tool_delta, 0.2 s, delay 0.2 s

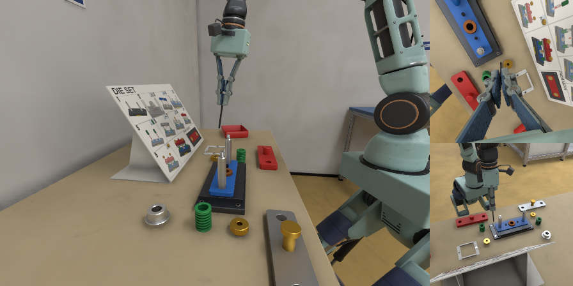R 24 49 593, -14 99 2, -93 -13 34, 4. Base. Camera 272, 0 30 95, 100 1 0

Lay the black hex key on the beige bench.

R457512549493504599496
